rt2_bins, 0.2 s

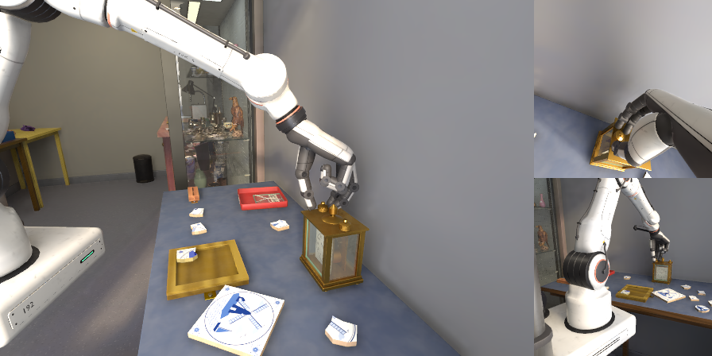R 731 158 157, -1 -1 -100, 100 9 -1, 26, tips 21 43 177, 34 90 179, 8 89 178, -14 59 84, -31 58 76. Base. Camera 627 -439 398, -4 95 -30, 100 4 -1

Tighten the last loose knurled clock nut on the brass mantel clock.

0 128 128 128 129 127 159 207 128 128 128 127 127 127 129 128 128 128 128 130 128 128 130 128 128 128
